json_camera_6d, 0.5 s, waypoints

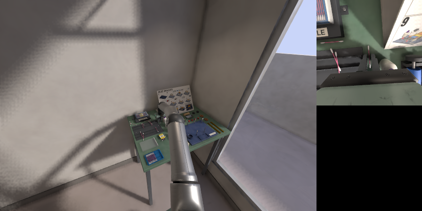R 12 154 1085, -11 67 74, 92 -21 33, 11. Base. Camera 719, 0 -85 -53
{"arm": {"position": [0.012, 0.154, 1.085], "rotation": [-0.374, -0.714, 0.591, 0.920, -0.207, 0.331], "gripper": 0.011}, "base": [0.000, 0.000, 0.000]}

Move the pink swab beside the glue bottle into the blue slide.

{"arm": {"position": [0.012, 0.154, 1.085], "rotation": [-0.374, -0.715, 0.591, 0.921, -0.207, 0.331], "gripper": 0.000}, "base": [0.000, 0.000, 0.000]}
